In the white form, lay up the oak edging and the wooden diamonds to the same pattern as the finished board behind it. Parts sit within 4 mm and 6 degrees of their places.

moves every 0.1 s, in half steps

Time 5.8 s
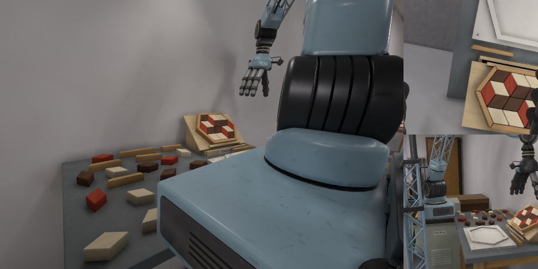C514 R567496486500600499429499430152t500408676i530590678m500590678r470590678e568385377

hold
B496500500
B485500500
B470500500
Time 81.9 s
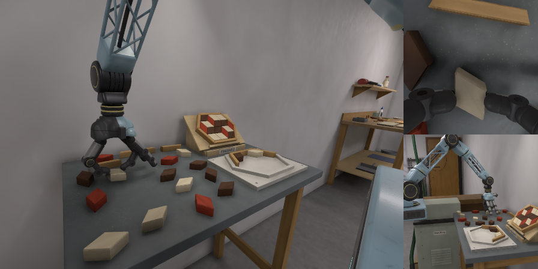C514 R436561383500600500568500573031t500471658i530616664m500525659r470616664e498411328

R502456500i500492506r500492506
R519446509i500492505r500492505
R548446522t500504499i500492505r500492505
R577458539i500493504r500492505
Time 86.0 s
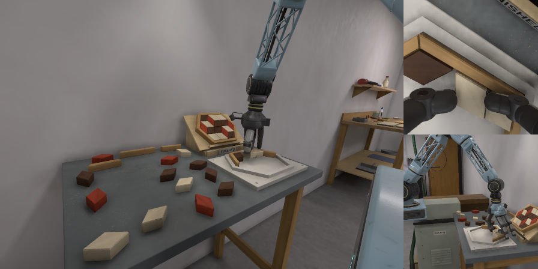C514 R554558441499600500541500591030t500472658i530606671m500526660r470606670e559400366

R500498500500498500500t500501499m500498499
Rt500501500i500500501m500499500r500499500
Rt500499500m500501500
R500500500i500499501
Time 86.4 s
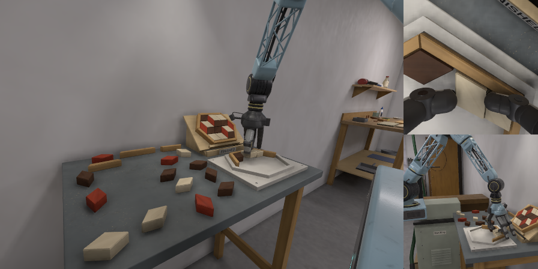C514 R554558441499600500540500592031t500472658i530607670m500526660r470606670e559399366

Rt500498500m500502500
Rt500495500i500508494m500504500r500509495
R500496500t500496500i500513491r500514491
R500490500i500514489r500514490
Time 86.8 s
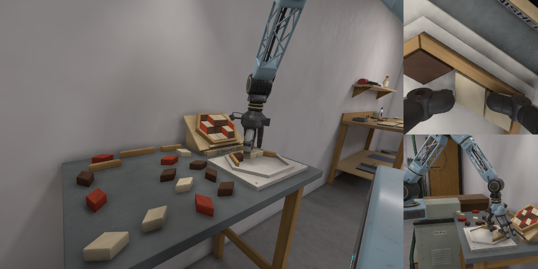C514 R554558441499600500540501592036t500469658i530610668m500529660r470611668e559399366

R495478495i500510492r500510492
R483470484500494500500i500507494r500506495
R465472465500484500500r500504497
R448482444500474500500
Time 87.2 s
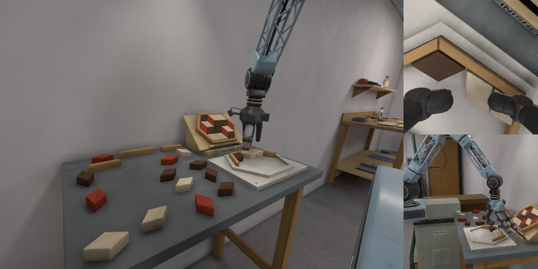C514 R550552437499600500535500594040t500467658i530623658m500530660r470624658e559395361

R430490430500464500500i500501499
R419496419500458500500
R414500414500456500500
R412500413500456500500
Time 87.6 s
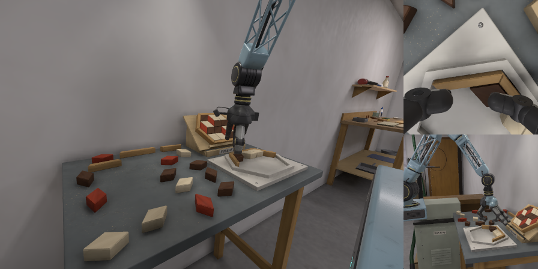C514 R533551420499600501505499600040t500467658i530624657m500530660r470625657e555390351

R410500413500456500500
R411500415498456500500
R409500416498454500500
R407500418500456500500
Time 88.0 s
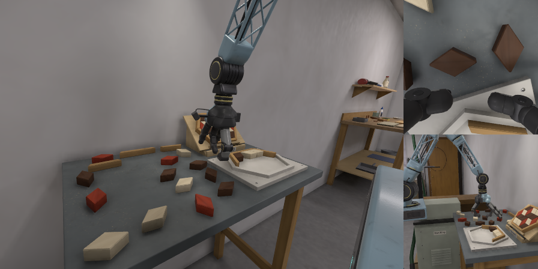C514 R516551403499600500476499597040t500467658i530624657m500530660r470625657e549387343

R406500420500456500500
R403500423500456500500
R402500427498456500500
R399500431498456500500
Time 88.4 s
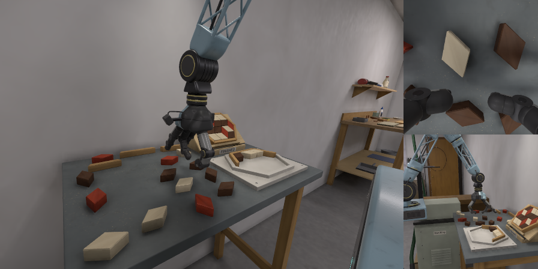C514 R493551384500600500441500581040t500467658i530624657m500530660r470625657e542387337

R395500434500456500500
R394500436500456502500
R394500437500456502500
R396502438498456500500
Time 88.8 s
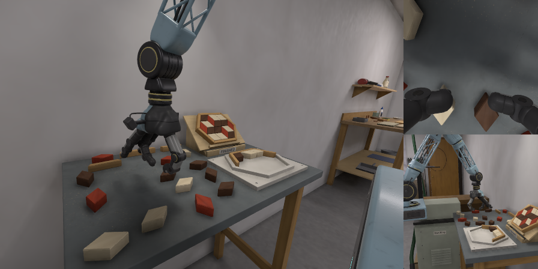C514 R470551370500600500417500556040t500467658i530624657m500530660r470625657e532390335

R393504439500456500500
R393506439500456502500
R404508444500460502500
R422512457500466500500
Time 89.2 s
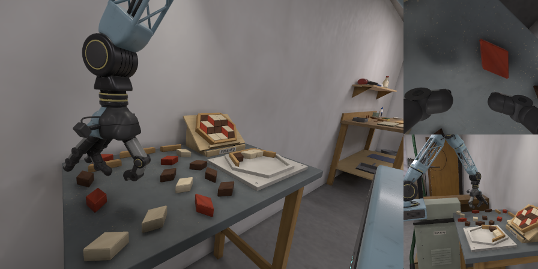C514 R447552357500600500404500527040t500467658i530624657m500530660r470625657e521396334

R445512470500476502500
R465510481500486502500
R484506490500492502500
R495502495
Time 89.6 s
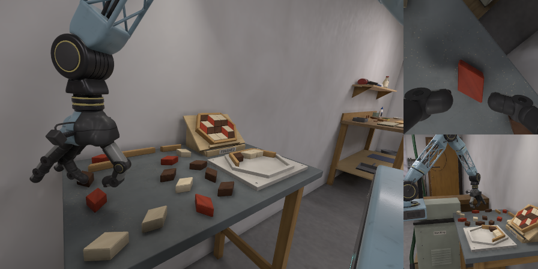C514 R438555352500600500401500513040t500467658i530624657m500530660r470625657e515400334

hold
hold
R500500502
R500508502
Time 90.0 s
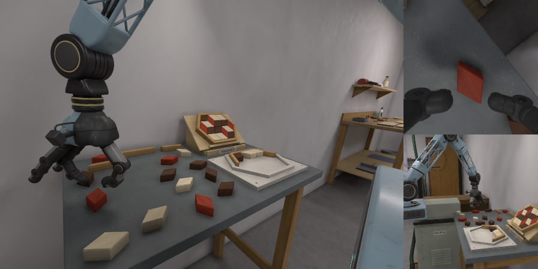C514 R438555352500600500401500513040t500467658i530624657m500530660r470625657e515400335

R502522500
R500534500500498500500
R500534500
R500526500500500500500
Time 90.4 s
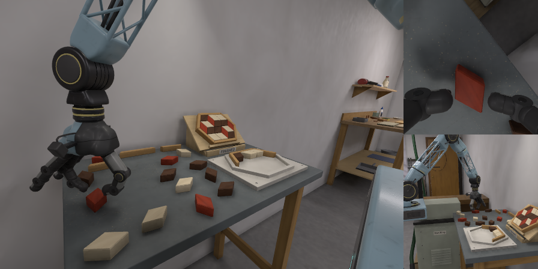C514 R438561352500600500401500512040t500467658i530624657m500530660r470625657e512403336

R500516500
R500510500
hold
hold
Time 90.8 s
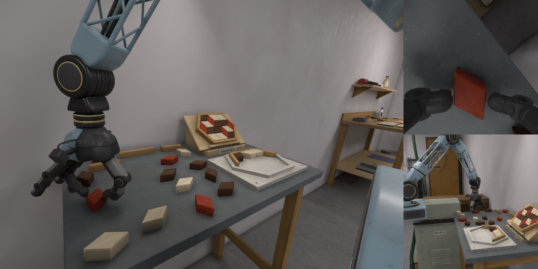C514 R438563352500600500401500513040t500467658i530624657m500530660r470625657e510404337

hold
Rt500504500m500496500
Rt500508500m500493500
Rt500511500m500490500
Rt500501499i500500501m500498499
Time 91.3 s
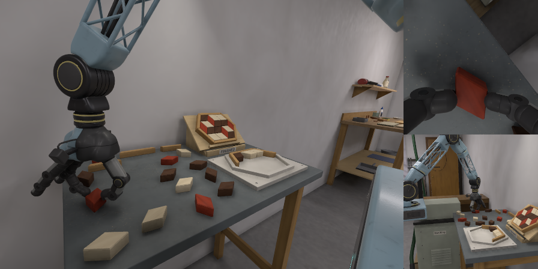C514 R438563352500600500401500513031t500472659i530624657m500526661r470625657e510404337

Rt500501498i500496504m500496497r500497502
Rt500501497i500493506m500494496r500492506
R500496500t500504498i500493506m500493497r500493506
R500488500i500492506m500494498r500492506
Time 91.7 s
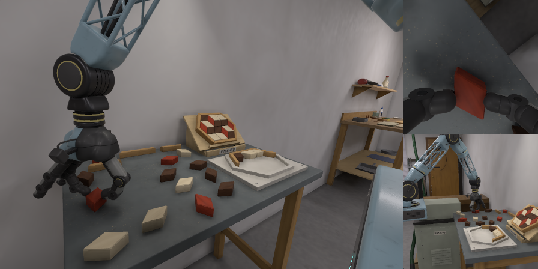C514 R438563352500600500401500513031t500471658i530619662m500525660r470618662e511404337

R500474500i500492506r500492506
R502458500i500492506r500492506
R516448510i500492505r500492505
R539444528500498500500i500492505r500492505
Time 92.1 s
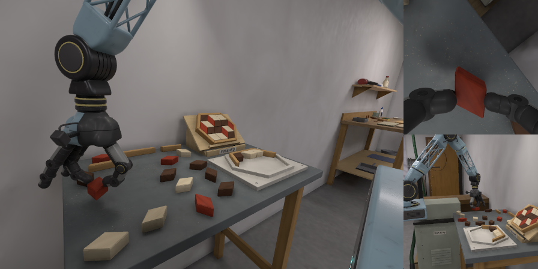C514 R440553353500600500401500512031t500472658i530608670m500525660r470607670e516399335

R565456546500496500500i500492505r500493504
R586478560500494500500i500492504r500493504
R597496566499494498500
R599500569499494498500
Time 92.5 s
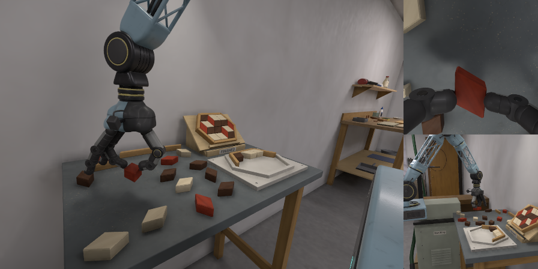C514 R459549367500600500400500508031t500472658i530599674m500525660r470600674e529393338

R599500569500494498500i500496502r500497501e561486529
R601498569500494500500e561488527
R600500571500494500500e558488522
R599500569500494498500i500498501r500497501e555492521
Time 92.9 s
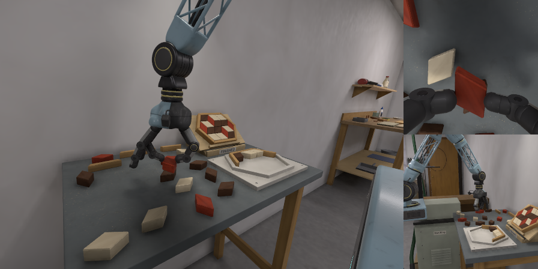C514 R481549382499600500400499503030t500472658i530596676m500525660r470597675e543390343

R599500567500496498500
R601500569500496498500
R601500569500494498500
R599500569500494498500
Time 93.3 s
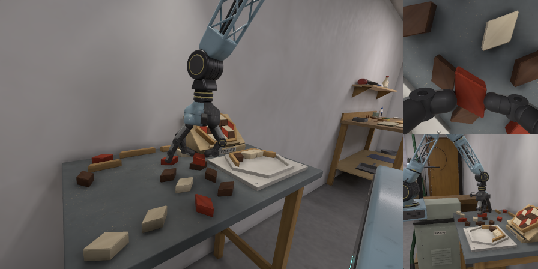C514 R502549397500600499400500499030t500472658i530595676m500525660r470595676e555389348

R599500569500494498500
R599500569500494498500
R599500569500496498500
R601500569500496500500
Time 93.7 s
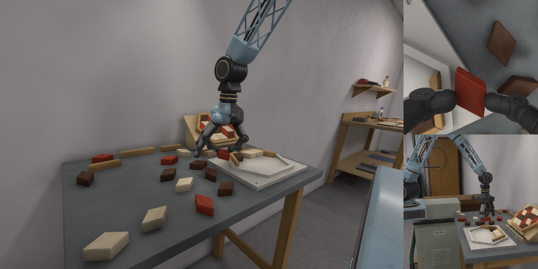C514 R521549410500600499400500495030t500472658i530595676m500525660r470595676e566389353

R601502569500494500500
R599502569502494499500
R588504562502496499500
R572506550500496498500
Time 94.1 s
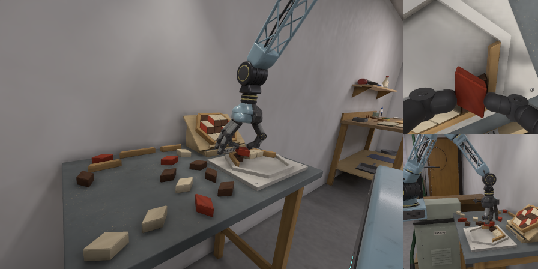C514 R544550426500600499400500491030t500472658i530595676m500525660r470595676e577392358

R553506535
R532502522
R516502510502498500500
hold
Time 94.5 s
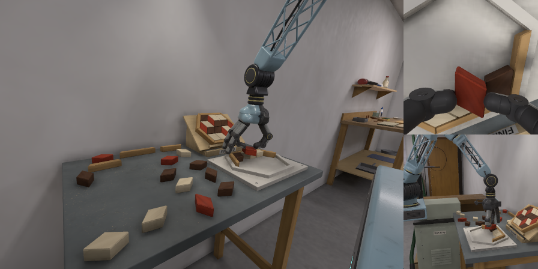C514 R551551430500600500401500489030t500472658i530595676m500525660r470595676e582394361

hold
hold
hold
hold
R502502499500502500500m500495498
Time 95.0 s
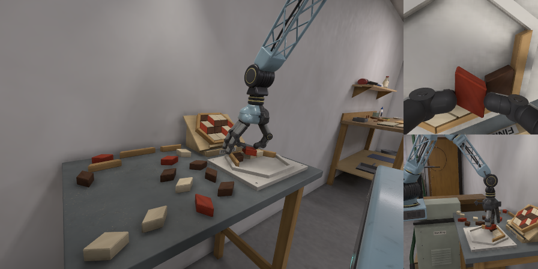C514 R551551430500600500401500489030t500472658i530595676m500525660r470595676e582393361

R502506499500502502500t500503499i500501499m500495499r500501500
R500518498i500503498m500496499r500503499
R500528498i500505497r500505498
R498528501i500506497r500505497
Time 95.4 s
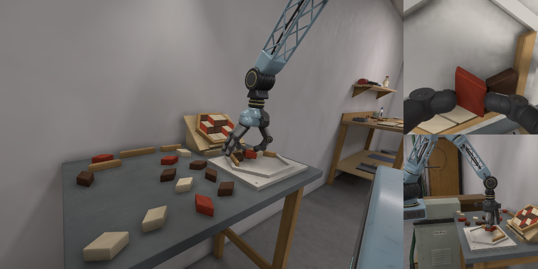C514 R551554430499600500401499490030t500472658i530597675m500525660r470597675e582395363

R497520503i500506497r500505497
R497512505t500502499i500505498r500505497
R496508507i500504498m500497499r500504498
R497502505i500503498r500504498
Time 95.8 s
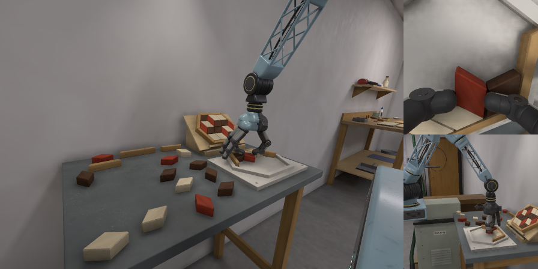C514 R550558431499600499401499490030t500472658i530604672m500525660r470603672e581397366

hold
Rt500503499i500502499m500496499r500502499
R500500500
Rt500502499m500497499
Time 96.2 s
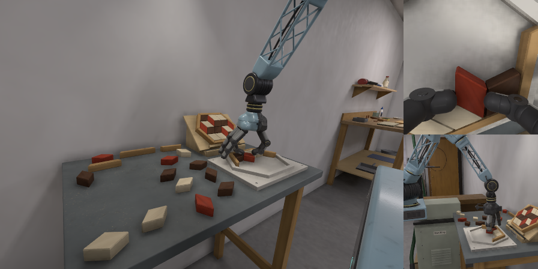C514 R550558431499600500401499490030t500472658i530606670m500525661r470606671e581397366

Rt500501500i500499500m500499500
Rt500499500m500500499r500499500
Ri500499500m500501500
Rt500498500
Rt500496500i500506496m500504500r500506496
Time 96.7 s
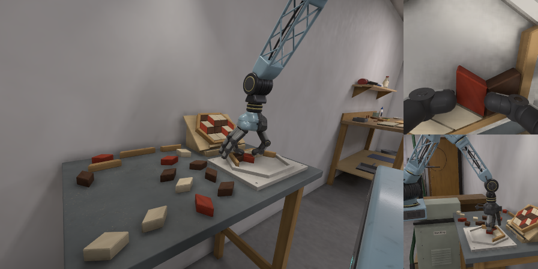C514 R550558431499600500401499490032t500471658i530605670m500526661r470605671e581397366

Rt500496500i500513492m500505500r500511493
R500492500i500514491r500512492
R499484498r500509494
R491474487500502500500i500506495r500507494
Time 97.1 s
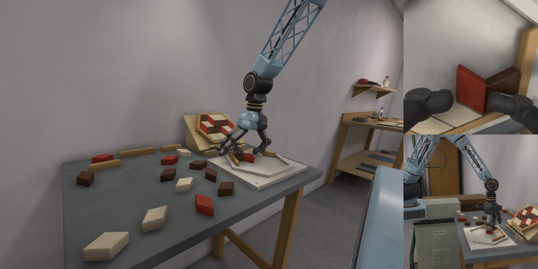C514 R550556431499600500401499490040t500468658i530619662m500531661r470618663e581396365

R479468474i500504496r500506495
R462474452500502500500i500504497r500505496
R447486430500502500500
R434496414500504500500i500502499
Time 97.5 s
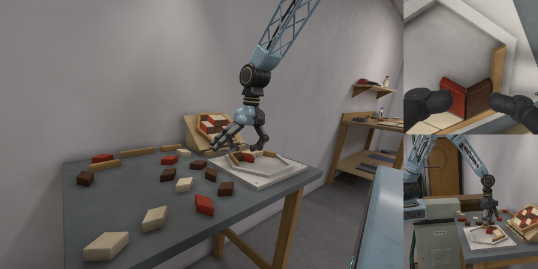C514 R544551424499600500400499491040t500467658i530624658m500531661r470624657e577391357

R425500408
R424500404498504500500
R425500402498504500500i500501499
R424500404500504500500
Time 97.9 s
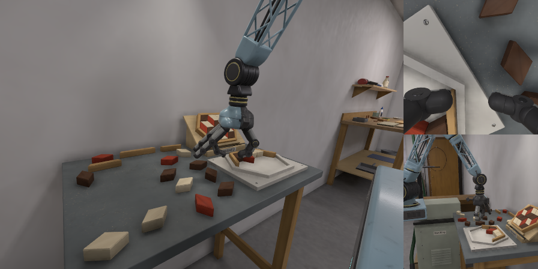C514 R526551401500600500400500495041t500467658i530623658m500531661r470624657e567386348

R424500404
R424500404498504501500
R426500404498504501500
R426500404498504500500
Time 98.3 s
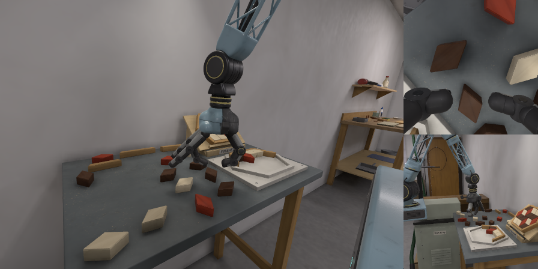C514 R510551380500600501400500498041t500467658i530623658m500531661r470624657e557384339

R425500402
R424502404498504501500
R424502404
R424504404500504502500
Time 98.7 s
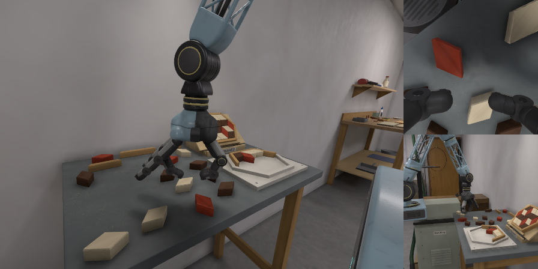C514 R496551361500600500400500501041t500467658i530623658m500531661r470624657e548383331

R428506407
R439510422498502500500
R454514442498502500500
R470514462
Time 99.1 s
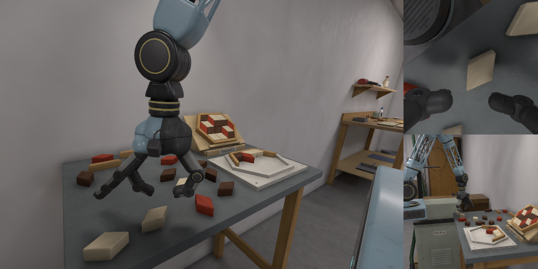C514 R480553341501600500400501503041t500467658i530623658m500531661r470624657e537385325

R481508477
R492502490
hold
hold
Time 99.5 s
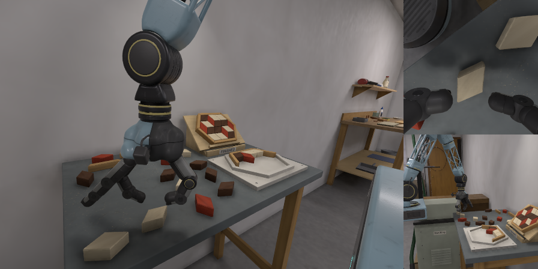C514 R478554338501600500400501503041t500467658i530623658m500531661r470624657e535385324

R500516500
R500530500
R500534500
R500528500
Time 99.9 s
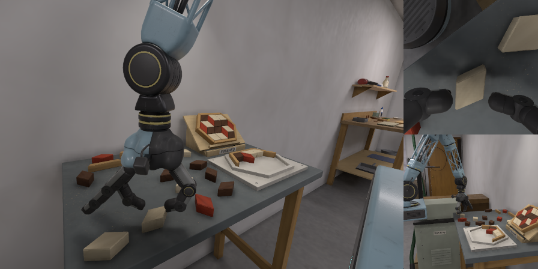C514 R478560338501600500400501503041t500467658i530623658m500531661r470624657e531388327

R502522500
R500514500
hold
hold
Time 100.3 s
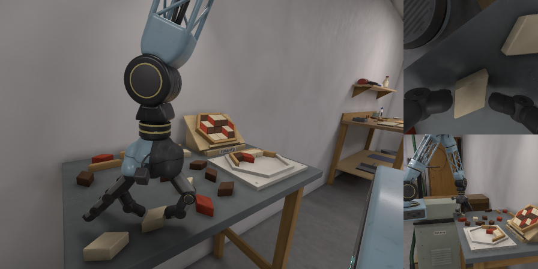C514 R478563338500600500400500503041t500467658i530623658m500531661r470624657e528390328

hold
Rt500504500m500496499
Rt500508500m500492499
Rt500510500m500489500
Rt500500499i500501499m500499500
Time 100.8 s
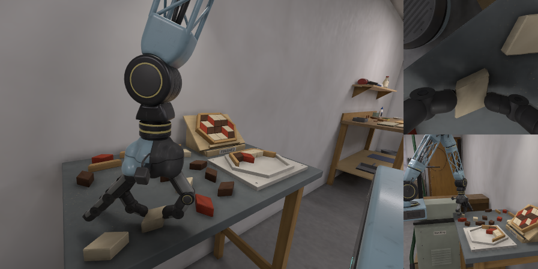C514 R478563338500600500400500503030t500472659i530623658m500526661r470624657e528389328

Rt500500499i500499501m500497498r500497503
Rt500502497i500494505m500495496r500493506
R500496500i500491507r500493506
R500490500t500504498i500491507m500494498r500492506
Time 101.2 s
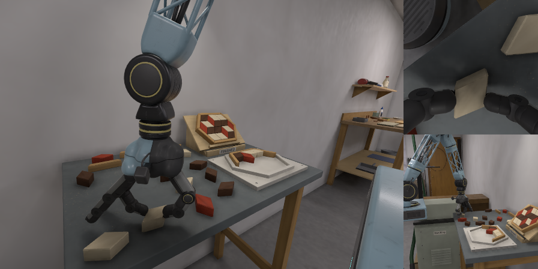C514 R478562338500600500400500503031t500471657i530616664m500525659r470618663e528389327

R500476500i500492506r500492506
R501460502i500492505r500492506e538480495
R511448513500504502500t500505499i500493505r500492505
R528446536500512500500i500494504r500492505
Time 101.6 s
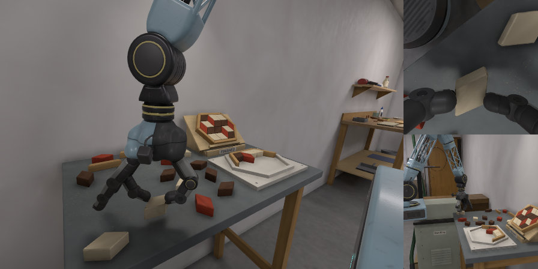C514 R479553340500600500400500505026t500473657i530608670m500522659r470608670e536385326

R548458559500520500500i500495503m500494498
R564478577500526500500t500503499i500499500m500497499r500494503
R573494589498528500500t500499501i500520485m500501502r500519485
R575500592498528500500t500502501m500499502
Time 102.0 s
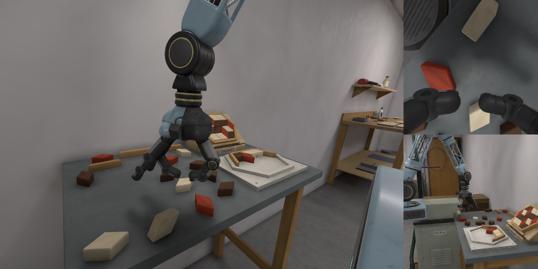C514 R493549357499600499403500524021t500476657i530615665m500520659r470612666e548382327

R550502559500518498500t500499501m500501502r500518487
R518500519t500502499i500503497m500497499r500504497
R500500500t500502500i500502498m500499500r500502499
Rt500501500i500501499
